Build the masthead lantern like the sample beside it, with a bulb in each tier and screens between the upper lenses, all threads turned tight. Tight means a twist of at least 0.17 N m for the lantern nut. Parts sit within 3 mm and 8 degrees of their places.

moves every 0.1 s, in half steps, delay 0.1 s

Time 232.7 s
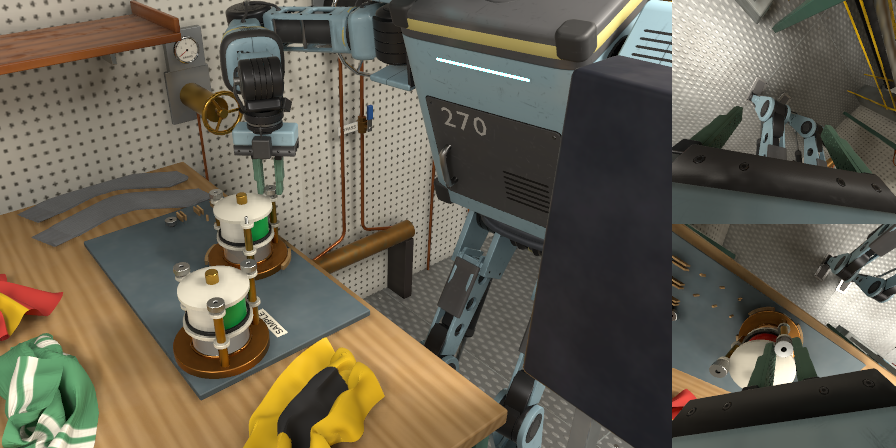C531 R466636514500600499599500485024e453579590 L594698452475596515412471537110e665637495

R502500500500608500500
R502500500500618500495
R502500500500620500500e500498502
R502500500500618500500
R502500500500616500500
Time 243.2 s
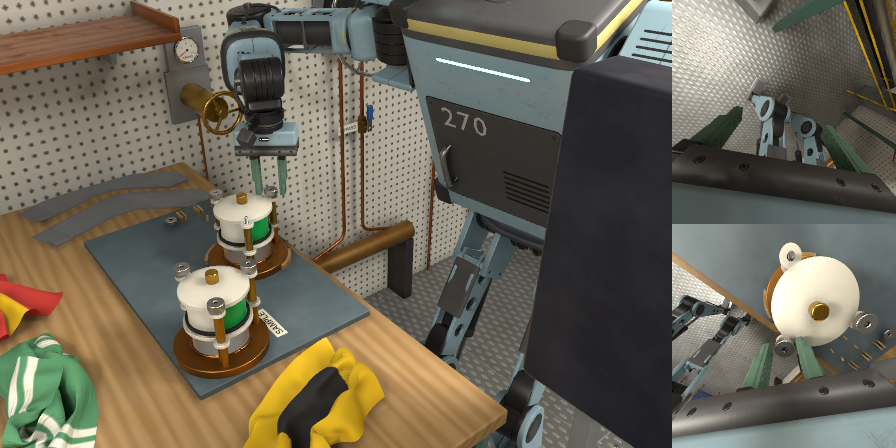C531 R466637514500600499400500494034e453580590 L594698452475596515412471537110e665637495

R500500500500382500500
R500500500500382500500
R500500500500382500500
R500498500500384500500e499492496
R500500500500384500500
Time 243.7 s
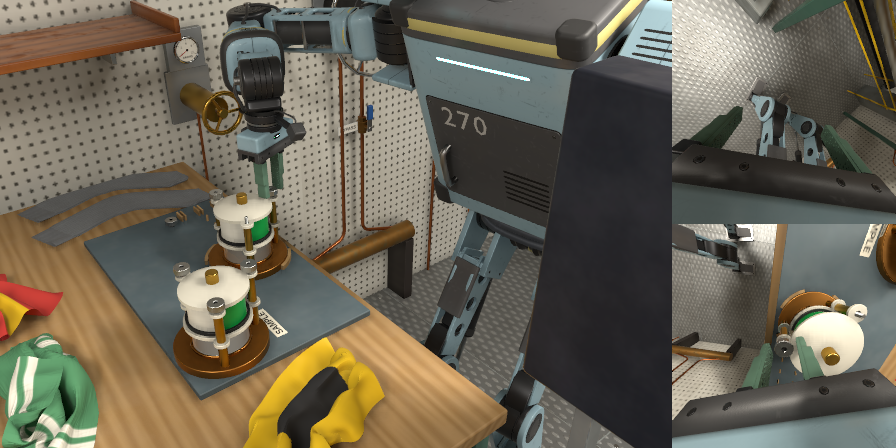C531 R466636514500600500459500409034e453580590 L594698453475596515412471537110e665637495

R500500500500382502500
R500500500500384500500
R500500500500384500500
R500500500500384500500
R500500500500382500500
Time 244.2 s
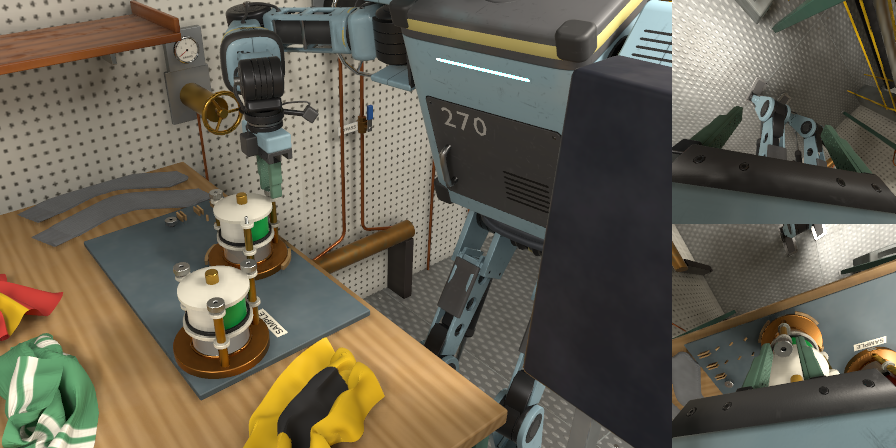C531 R466636514500600500561500421034e453579590 L594698452475596515412471537110e665637495

R500500500500384500500e500494500
R500500500500400500500
R500500500500426500486
R500502500500486500500
R500500500500546500500
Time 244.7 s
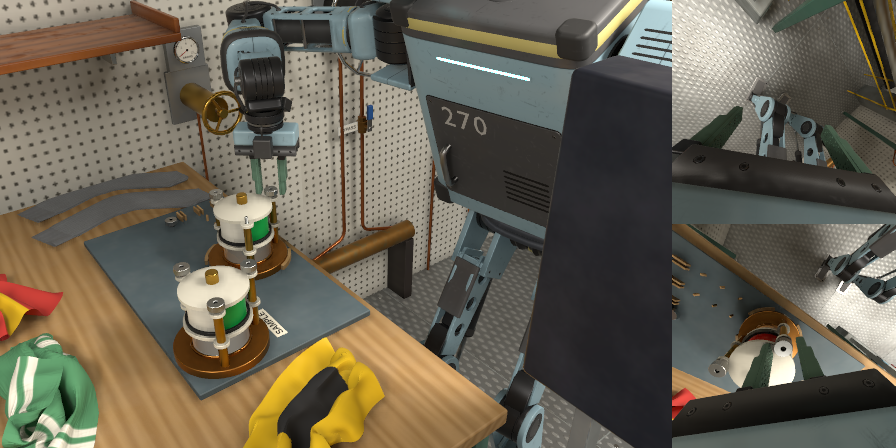C531 R466636514500600500600500493027e453579590 L594698452475596515412471537110e665637495

R500500500500588500500
R500500500500608500500
R502500500500616500495e499498504
R502500500500616500500
R502500500500616500500
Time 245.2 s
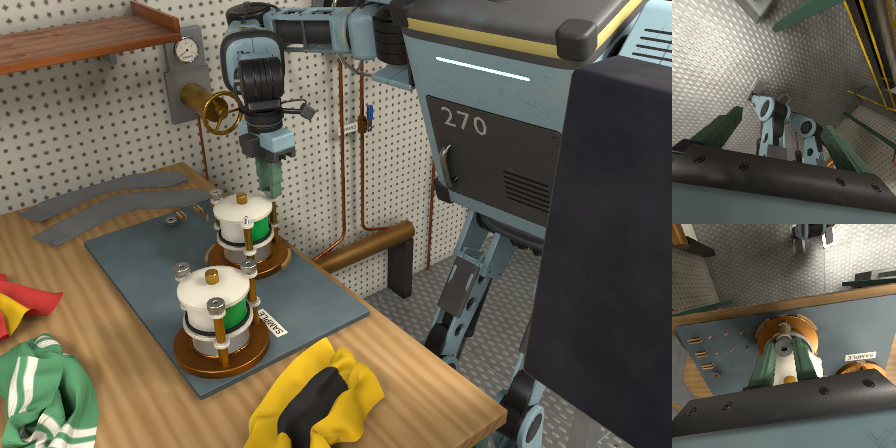C531 R466637514499600500558500419024e453579590 L594698453475596515412471537110e665637495

R502500500498618500500
R502500500498618500500e502496502
R502500498500618500500
R502500498500616500500
R502500498500618500500
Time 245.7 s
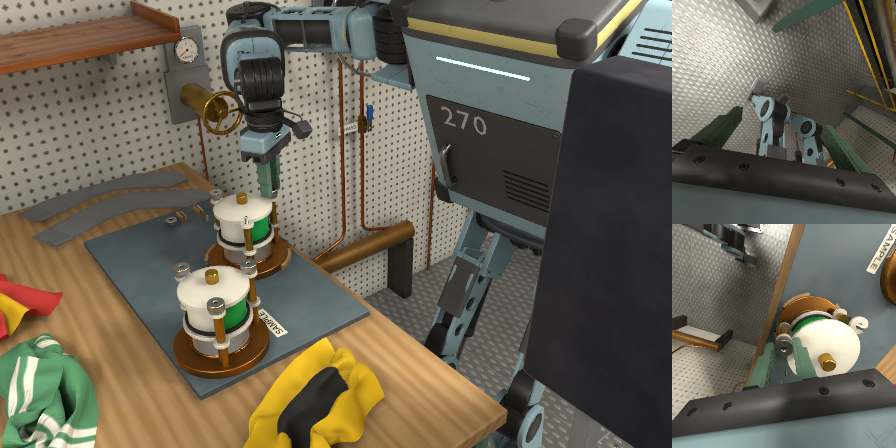C531 R466637514499600500456500410024e453579590 L594698453475596515412471537110e665637495

R502500498498618500500
R502500498498616500500e500496502
R502500498498616500500
R500500498500618500500
R500500498500618500500
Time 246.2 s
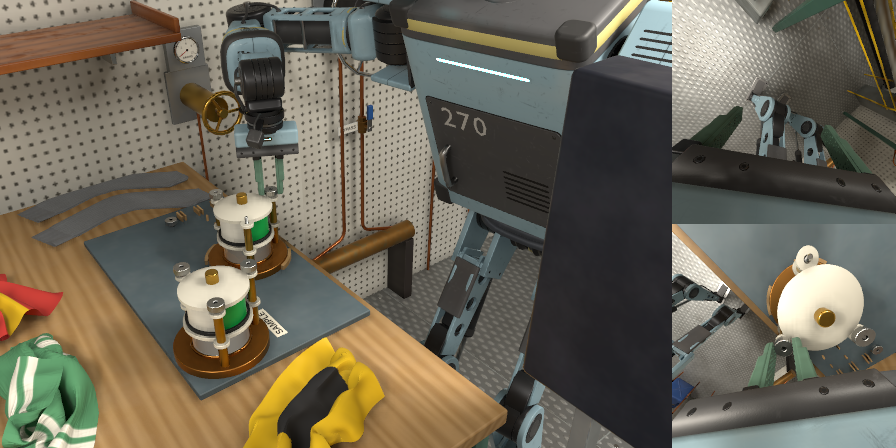C531 R466637514499600500400499497024e453579590 L594698453475596515412471537110e665637495

R500500498498616500500
R500500498498618500500
R500500498498618500500e500494498
R500500498500618500500
R500500498500618500500
